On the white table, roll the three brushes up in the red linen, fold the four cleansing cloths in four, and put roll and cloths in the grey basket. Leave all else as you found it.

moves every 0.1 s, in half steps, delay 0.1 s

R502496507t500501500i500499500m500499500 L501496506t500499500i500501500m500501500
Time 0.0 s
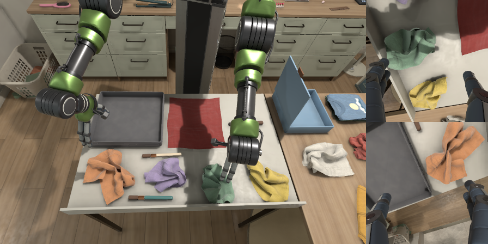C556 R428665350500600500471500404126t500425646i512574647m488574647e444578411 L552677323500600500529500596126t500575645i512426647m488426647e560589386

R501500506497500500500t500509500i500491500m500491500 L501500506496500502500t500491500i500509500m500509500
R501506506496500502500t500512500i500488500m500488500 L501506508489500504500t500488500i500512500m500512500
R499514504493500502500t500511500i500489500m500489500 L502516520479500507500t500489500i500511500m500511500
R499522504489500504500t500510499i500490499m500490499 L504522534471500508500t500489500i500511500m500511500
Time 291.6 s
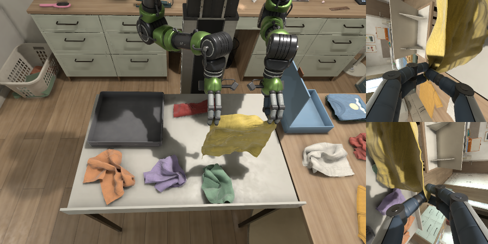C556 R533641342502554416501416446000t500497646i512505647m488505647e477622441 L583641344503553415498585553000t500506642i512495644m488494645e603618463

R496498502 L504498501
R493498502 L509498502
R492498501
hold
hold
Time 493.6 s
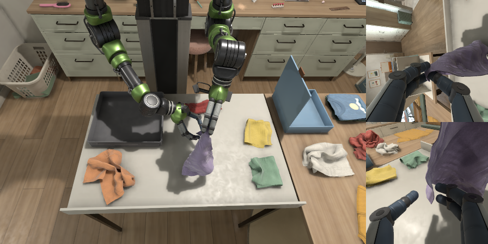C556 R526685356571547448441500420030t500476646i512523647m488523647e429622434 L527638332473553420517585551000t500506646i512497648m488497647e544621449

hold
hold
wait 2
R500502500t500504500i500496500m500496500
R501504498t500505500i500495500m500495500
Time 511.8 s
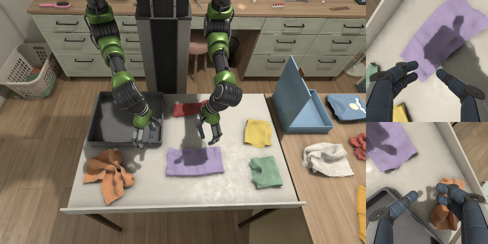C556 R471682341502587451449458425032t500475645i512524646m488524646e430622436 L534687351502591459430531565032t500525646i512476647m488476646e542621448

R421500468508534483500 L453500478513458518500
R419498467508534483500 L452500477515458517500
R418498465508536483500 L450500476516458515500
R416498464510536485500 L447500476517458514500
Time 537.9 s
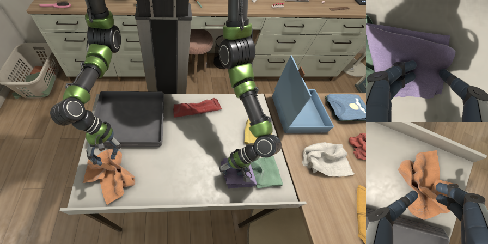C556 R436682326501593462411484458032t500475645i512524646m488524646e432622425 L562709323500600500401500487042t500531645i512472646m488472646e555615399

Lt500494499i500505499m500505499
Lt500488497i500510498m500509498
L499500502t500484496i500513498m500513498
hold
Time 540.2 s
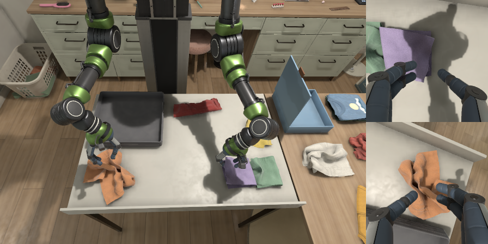C556 R436682326501593462411484458032t500475645i512524646m488524646e432622425 L555692327501599488400501496037t500528646i512473647m488474647e549620414

L431468535472520496500
L430472536474520494500
L430476536474518494500
L429476535474518494500
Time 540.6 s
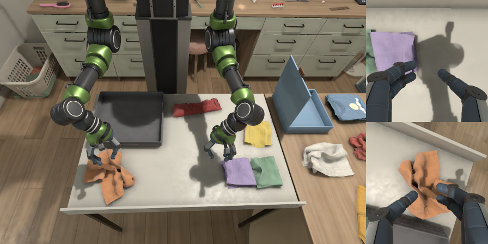C556 R436682326501593462411484458032t500475645i512524646m488524646e432622425 L542687333502596470400504508038t500528646i512473646m488473646e543623432

L427478534474516494500
L427482534477516494500
L431488532478514495500
L436492529481512495500
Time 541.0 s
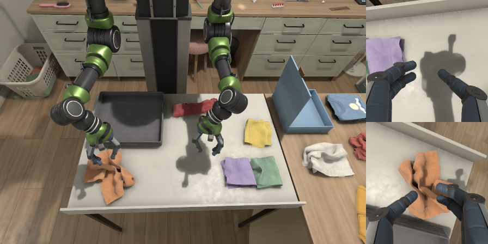C556 R436682326501593462411484458032t500475645i512524646m488524646e432622425 L532684337502591459402509515038t500528646i512473646m488473646e542622442

L449494523482508496500
L462496519487506497500
L477498513
hold
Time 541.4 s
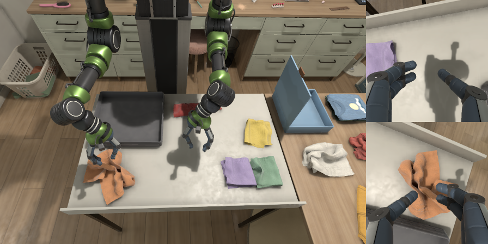C556 R436682326501593462411484458032t500475645i512524646m488524646e432622425 L523683341502587450403513519038t500528646i512473646m488473646e544621450

hold
hold
hold
R497500500499492504500t500502500i500499500m500499500
R496500499498484509500t500505499i500497500m500497500
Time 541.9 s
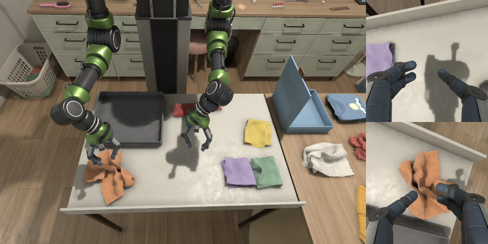C556 R436682326501593462411484458032t500475645i512524646m488524646e432622425 L523683341502587450403513519038t500528646i512473646m488473646e544621451

R491500498499472514500t500501500i500499500m500499500
R488500496499464520500
R487502494500458523500
R487502494499456524500
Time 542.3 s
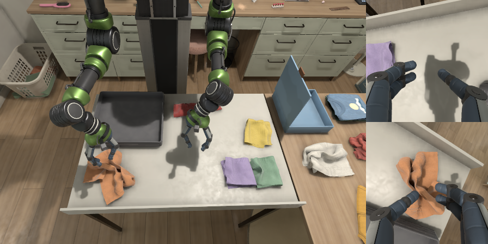C556 R434683325499592462422475443029t500477645i512523646m488523646e431622422 L523683341502587450403513519038t500528646i512473646m488473646e544621451

R487502494497456523500
R485502496497456523500
R485504496497454523500
R485504496498454522500
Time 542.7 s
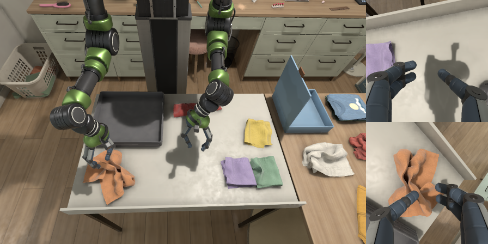C556 R432683324497591460440466428029t500477645i512523646m488523646e431622420 L523683341502587450403513519038t500528646i512473646m488473646e544621451

R485504493498454522500
R485504493498454522500
R484504495497454520500
R485506496498454519500
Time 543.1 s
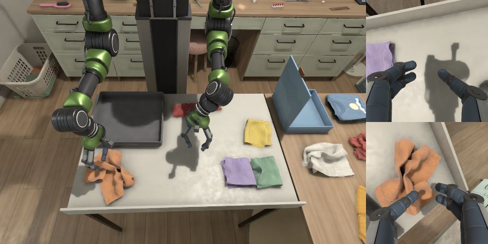C556 R429684322497590457468459415029t500477645i512523646m488523646e432622417 L523683341502587450403513519038t500528646i512473646m488473646e544621451

R485506496499452517500
R484506495499452517500
R484506495499452514500
R484506495500452513500
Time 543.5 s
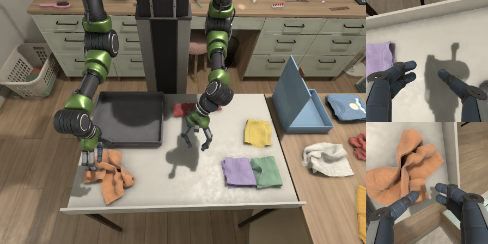C556 R427685321500590456496456410029t500477645i512523646m488523646e432622416 L523683341502587450403513519038t500528646i512473646m488473646e544621451

R484506495502452514500
R484506495505452517500
R485506496508452516500
R487506497509454517500
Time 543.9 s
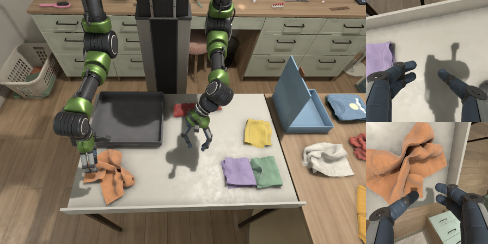C556 R424687320505591459524459412029t500477645i512523646m488523646e431621413 L523683341502587450403513519038t500528646i512473646m488473646e544621451

R488506496509454517500
R488506496509454517500
R488508496509454517500
R488508496511454519500
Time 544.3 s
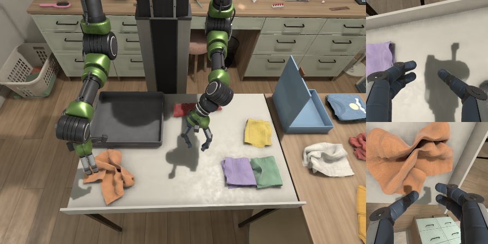C556 R422688319506593464547466419029t500477645i512523646m488523646e432621411 L523683341502587450403513519038t500528646i512473646m488473646e544621451

R488508496511454519500
R488508496511454519500
R490510497511454519500
R490510497512454517500
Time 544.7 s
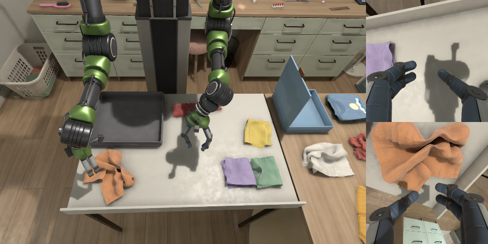C556 R420690319505596472570477432029t500477645i512523646m488523646e432620408 L523683341502587450403513519038t500528646i512473646m488473646e544621451

R490510497512454517500
R488512496510454516500
R488514496509454515500
R488516496509452515500
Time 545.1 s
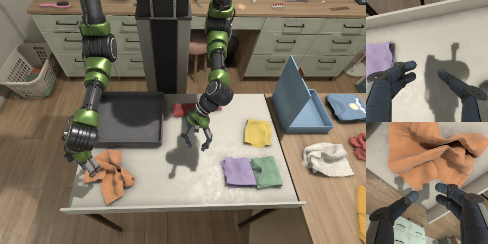C556 R418692318502598480588489455029t500477645i512523646m488523646e433620406 L523683341502587450403513519038t500528646i512473646m488473646e544621451

R488516496508452512500
R488516496510452510500
R488516496509452507500
R488518496509452507500
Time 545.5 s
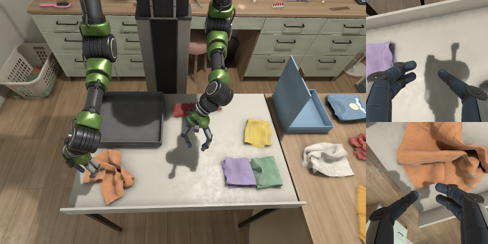C556 R417695317501599485597496477029t500477645i512523646m488523646e433619406 L523683341502587450403513519038t500528646i512473646m488473646e544621451

R489524494512452507500
R489530494513454506500
R492544497516462502500
R495552496516474502500
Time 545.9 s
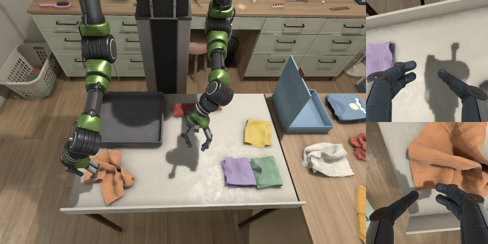C556 R415699316501600492600500503029t500477645i512523646m488523646e432619404 L523683341502587450403513519038t500528646i512473646m488473646e544621451

R498552499513486503500
R500540500509494502500
R500524503
hold
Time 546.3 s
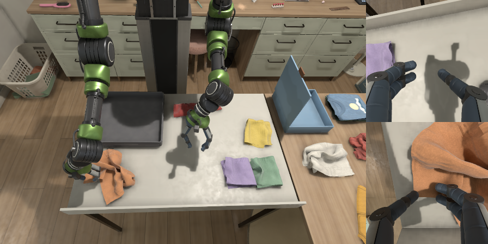C556 R414707315500600500599500512029t500477645i512523646m488523646e432617397 L523683341502587450403513519038t500528646i512473646m488473646e544621451

hold
hold
hold
hold
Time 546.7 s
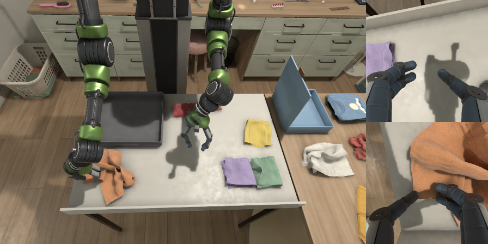C556 R414708316500600500599500512029t500477645i512523646m488523646e432617397 L523683341502587450403513519038t500528646i512473646m488473646e544621451

R500502500
R500508500
R502514501500502500500
R500518503
R500516503
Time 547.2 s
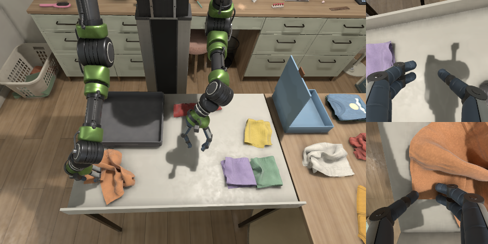C556 R414709316500600500599500511029t500477645i512523646m488523646e432616396 L523683341502587450403513519038t500528646i512473646m488473646e544621451

R500514503
R500512503
R500508503t500499501i500500501 L500500500
R500506503m500501501
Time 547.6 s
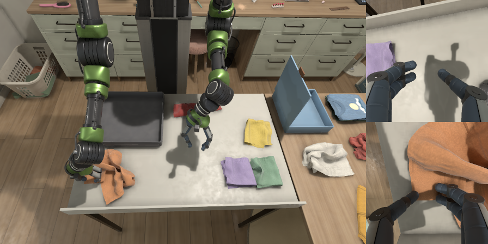C556 R414710316500600500599500511029t500477645i512523646m488522646e432616395 L523683341502587450403513519038t500528646i512473646m488473646e544621451

Rt500499501
hold
Rt500498501m500501501
hold
Ri500501501
Rt500504501i500496501m500497501
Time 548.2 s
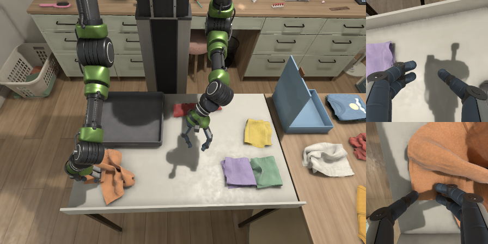C556 R414710315500600500599500511029t500476646i512522647m488522646e432616395 L523683341502587450403513519038t500528646i512473646m488473646e544621451

R500506503t500505500i500495500m500496500
R500504503t500506500i500494500m500495500
Rt500506500i500494500m500495500
Rt500506500i500494500m500495500
R501504506t500506500i500494500m500495500
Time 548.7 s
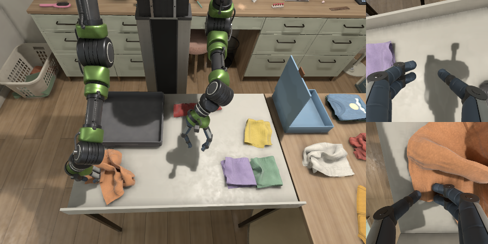C556 R414710315500600500599500511019t500482646i512517647m488518647e432616395 L523683341502587450403513519038t500528646i512473646m488473646e544621451

Rt500506500i500494500m500495500
Rt500506500i500494500m500495500
Rt500506500i500494500m500495500
Rt500506500i500494500m500495500
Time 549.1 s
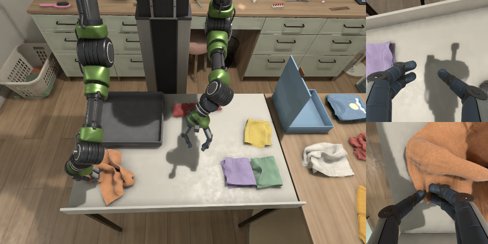C556 R414710315500600500599500511006t500488646i512511647m488512647e432616395 L523683341502587450403513519038t500528646i512473646m488473646e544621451

Rt500505500i500494500m500495500
R500504503501500498500t500505500i500494500m500495500
Rt500500499i500493499m500495500
Ri500498499m500494500
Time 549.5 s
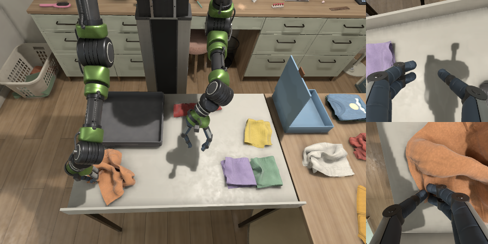C556 R414709315500600500599500511000t500492647i512507648m488507647e432616395 L523683341502587450403513519038t500528646i512473646m488473646e544621451

Rt500501499m500494500
R499504504t500509497i500493497m500496498
Rt500515494i500489495m500493495
Rt500519491i500486493m500489493
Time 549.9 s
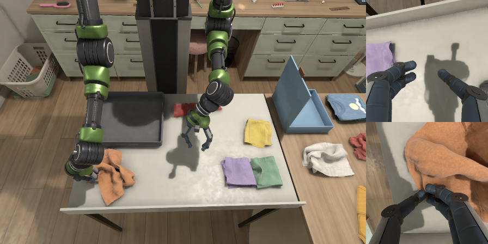C556 R414710315500600500599500511000t500492646i512505647m488505647e432616395 L523683341502587450403513519038t500528646i512473646m488473646e544621451

hold
Ri500486494
R501504506
hold
hold
R499506504
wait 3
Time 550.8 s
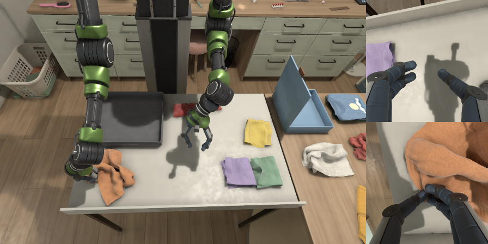C556 R414710315500600500599500511000t500493646i512505647m488505647e432616395 L523683341502587450403513519038t500528646i512473646m488473646e544621451

R501504506
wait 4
R502490504497500500500 L501498506498500503500t500498500i500501500m500501500
R503472505494500501500 L501498508495498509500t500493498i500504499m500504499
R508446506489502501500 L503498512490498515500t500498499i500501500m500501500
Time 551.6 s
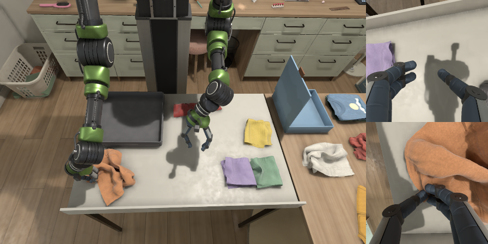C556 R415709316500600500599500511000t500493646i512505647m488505647e432616395 L523683341501586450403512519037t500527646i512473646m488474646e544621451

R512426507484504500500 L502498517487498520500t500493498i500505499m500505499
R517416508480508499500 L504498521487500520500t500500501i500502501m500502501
R519412508477510497500 L502500520485502519500t500497500i500502500m500502500
R521412506474512497500 L503500515486506514500t500502502i500500501m500500501
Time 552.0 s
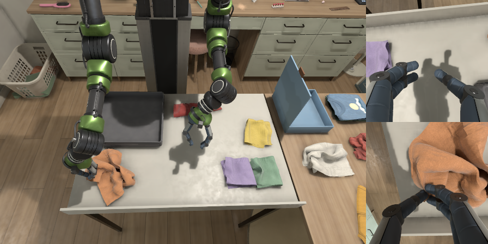C556 R417696316500599489600501508000t500493646i512505647m488505647e433620408 L523682344492582444402502518028t500522645i512477646m488477646e542620457

R523414506471516495500 L502502514486508512500t500502501
R525418507468518495500 L501500511487512507500
R528422507467522494500 L501502511486514504500t500501500
R529426508468524492500 L501502511488516503500
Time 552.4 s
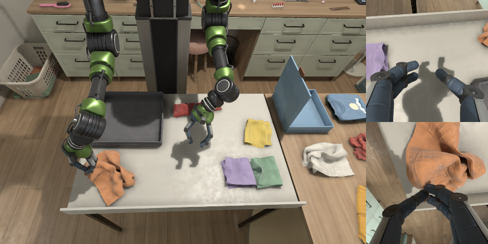C556 R420684317501597474600499499000t500493646i512505647m488505647e433621415 L523683345485577439403499523030t500524646i512477647m488477647e540619459

R532428508469526491500 L500502510488518503500
R533428506470526489500 L501502508488518503500
R536428506473528486500 L499502507488518503500
R539428505478528483500 L500502510489518501500
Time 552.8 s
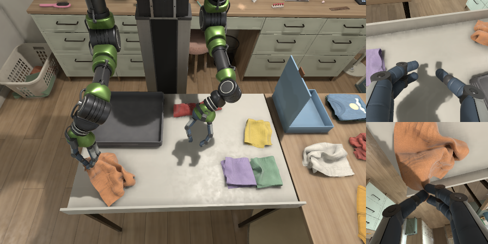C556 R425672317500591458599493486000t500493646i512505647m488505646e433622423 L523683346477573435405499532030t500524646i512477647m488477647e539619459

R543428506483528476500 L498502512488516503500
R542432508487526472500 L500502510490514503500
R539436508489522466500 L500502510492512504500
R534442509490518464500 L501500508493510502500
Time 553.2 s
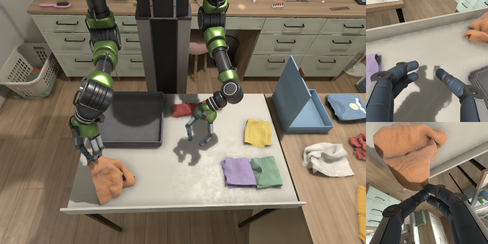C556 R433659318506585448593476471000t500493646i512505647m488505646e433622426 L523683348470568433409500541030t500524646i512477647m488477647e537619458

R532448508490516461500 L498500509493508502500
R531452509489516463500 L499500507496506502500
R531456509489516463500 L498500509496506502500
R531458509489514463500 L499500507496506502500
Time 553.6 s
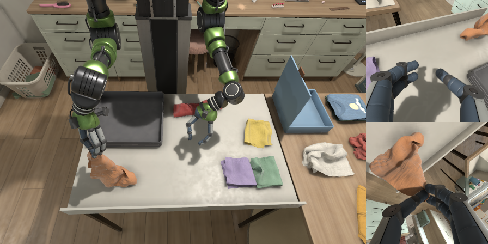C556 R439651319518579442582456465000t500493646i512505647m488505646e433623427 L523684349466565432411500545030t500524646i512477647m488477647e536619458

R531460509489514463500 L499500507495508503500
R534462509487514462500 L499502507495508503500
R538464510487514462500 L499500507
R543468511490516461500 L499500507496506502500
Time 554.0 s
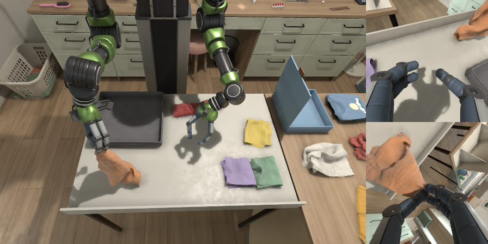C556 R444646319527571436570439462000t500493646i512505647m488505646e432623429 L522684349463563432412500548030t500524646i512477647m488477647e536619457

R550472511491518463500 L498500509495508503500
R563478514492520465500m500489495 L498502509495510503500
R573484514495522468500 L497502510492510504500
R583486515495520471500 L498502512492510504500
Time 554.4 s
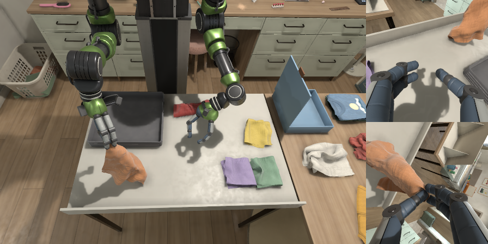C556 R452641321534562429552425459000t500493646i512505647m488505646e432622433 L522684350459561432415500552030t500524646i512477647m488477647e536619456

R587490513498520473500 L498500512493510505500
R588492514500518477500 L498502509495510503500
R590494513501516480500 L498500509495510503500
R590494513501514483500 L497502508495510503500
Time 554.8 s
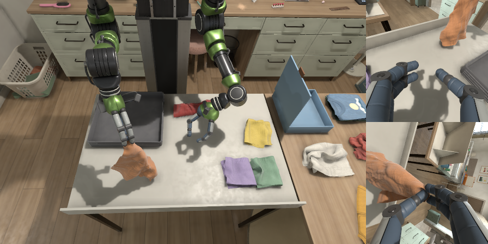C556 R466640322533556424535418455000t500493646i512505647m488505646e431622435 L522684352453557432418500557030t500524646i512477647m488477647e535620455

R588496511501514483500 L498502509495508503500
R583496512501512486500 L497502508496508502500
R575498511502510488500 L497500508496506502500
R561498510502508491500 L498500506498506503500
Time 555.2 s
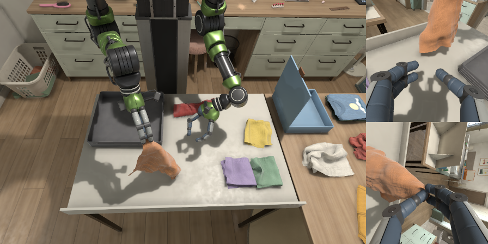C556 R481639324532554422524416452000t500493646i512505647m488505646e431622433 L521685353449554433421501561030t500524646i512477647m488477647e535620454

R545498508502506494500 L498500506
R526498506
hold
hold
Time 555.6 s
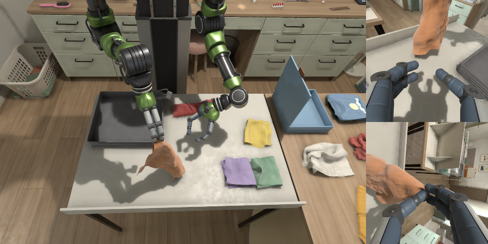C556 R488639325531553421520415450000t500493646i512505647m488505646e432623430 L521685353447553434422500562030t500524646i512477647m488477647e535620453

hold
hold
hold
hold
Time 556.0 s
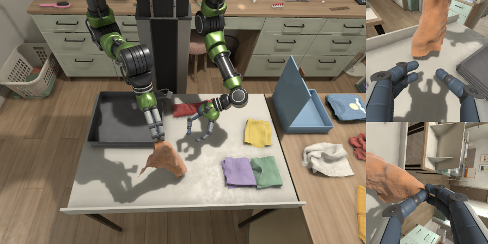C556 R488639325531553421520416450000t500493646i512505647m488505646e432623430 L521685353447553434422500562030t500524646i512477647m488477647e535620453

hold
R498498503
hold
hold
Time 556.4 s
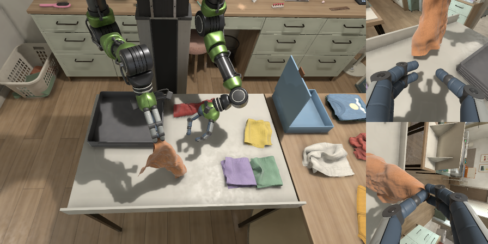C556 R488639325531553421520416450000t500493646i512505647m488505646e432623430 L521685353447553434422500562030t500524646i512477647m488477647e535620453

hold
hold
hold
hold
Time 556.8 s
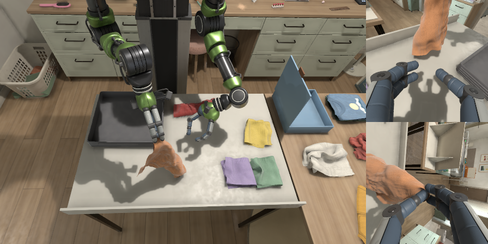C556 R488639325531554421520416450000t500493646i512505647m488505646e432623430 L521685353447553434422500562030t500524646i512477647m488477647e535620453

hold
hold
hold
hold
